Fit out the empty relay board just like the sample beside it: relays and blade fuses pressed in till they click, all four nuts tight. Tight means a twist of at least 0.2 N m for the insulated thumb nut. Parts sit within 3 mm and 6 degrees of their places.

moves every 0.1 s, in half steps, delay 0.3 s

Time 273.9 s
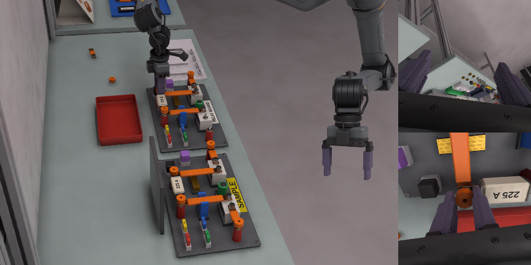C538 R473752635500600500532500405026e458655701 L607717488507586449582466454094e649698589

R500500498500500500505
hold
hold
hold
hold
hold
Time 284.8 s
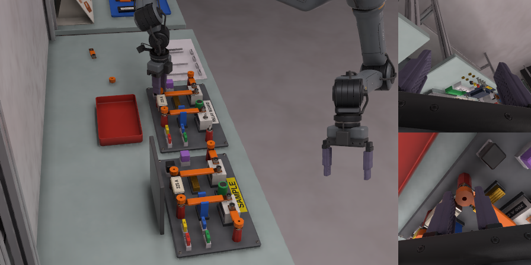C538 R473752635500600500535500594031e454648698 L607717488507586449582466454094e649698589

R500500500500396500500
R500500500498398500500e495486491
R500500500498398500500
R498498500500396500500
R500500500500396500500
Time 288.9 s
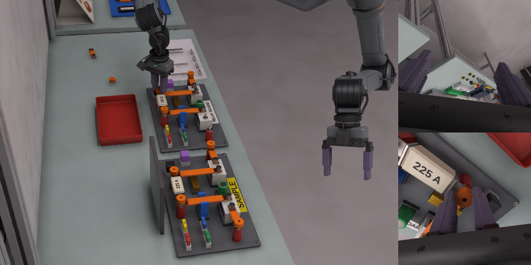C538 R473752635500600500418500557026e452644694 L607717488507586449582466454094e649698589

R502500500500604500500e503506506
R502500500500604500500
R502498498500602500500
R502498498500602500500
R502498498500604500500
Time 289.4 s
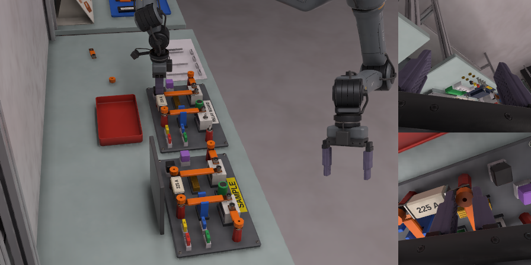C538 R473752635500600500502500600026e454647696 L607717488507586449582466454094e649698588

R502498498498604500500e503504508
R502498498498602500500
R502498498500602500500
R502498498500602500500
R502498498498604500500
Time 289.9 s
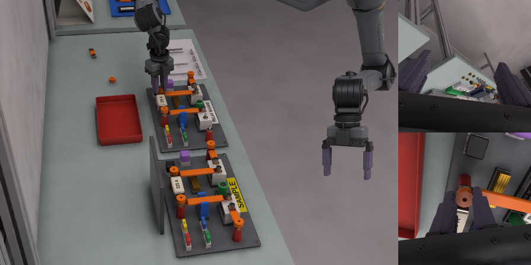C538 R473752635500600500584500554026e455649698 L607717488507586449582466454094e649698588

R500498498498604500500
R500498498498602500500e502504504
R500498498500602500500
R500498498500604500500
R500498498498604500500
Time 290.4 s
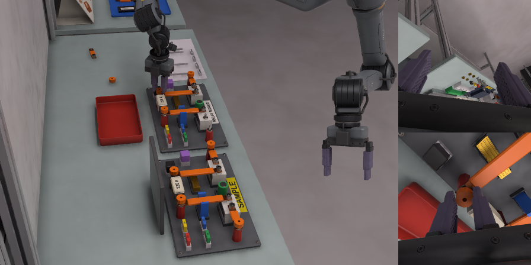C538 R473752635500600500592500460026e457653700 L607717488507586449582466454094e649698589

R500498498498580500500
R500498498500538500500
hold
hold
R500498498500498500510
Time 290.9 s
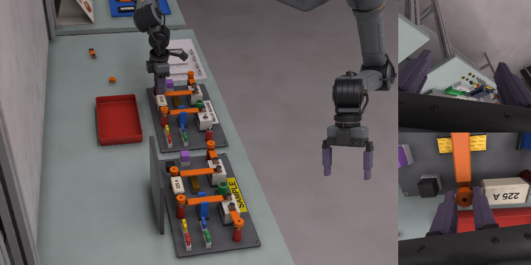C538 R473752635500600500531500405026e458655701 L607717488507586449582466454094e649698588

R500498498500498500505
hold
hold
R502500498500492500500
R500502502500456500500
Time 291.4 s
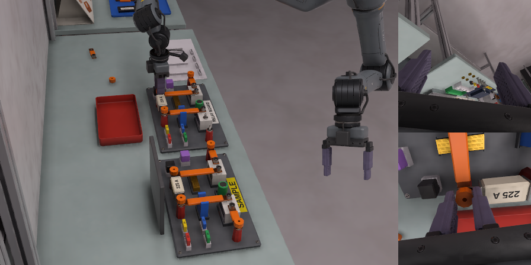C538 R473752635500600500530500405035e458655701 L607717488507586449582466454094e649698588

R498500502500418500500e494486497
R500500500500402500500
R500500498500398500500
R500500502500396500500
R500500502500396500500
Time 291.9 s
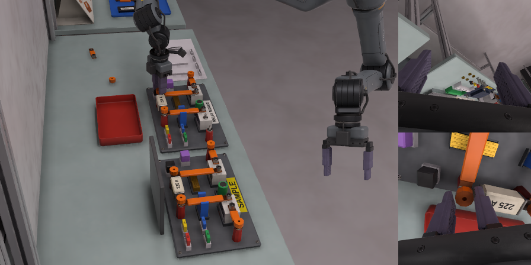C538 R473752635500600500573500432031e457653700 L607717488507586449582466454094e649698589

R500500500500398500500e493488491
R502500498500398500500
R500500500500398500500
R500500502500398500500
R500500500500396500500
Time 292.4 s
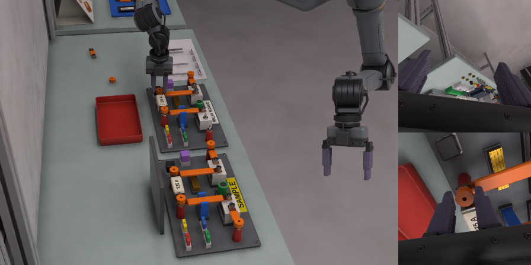C538 R473752635500600500597500523031e456650699 L607717488507586449582466454094e649698589

R500500500500396500500e493486491
R500500500500398500500
R502498498500398500500
R504500498500396500500
R500500500500396500500
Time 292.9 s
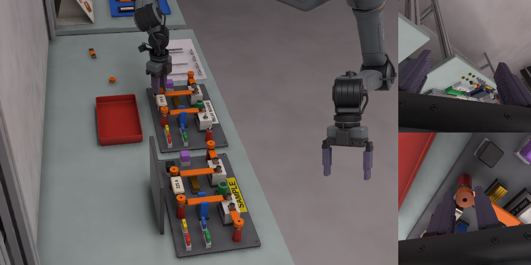C538 R473752635500600500544500590031e454648698 L607717488507586449582466454094e649698588

R498500500500398500500
R500500500500398500500e493486493
R500500500498396500500
R500500500500396500500
R500500502500398500500
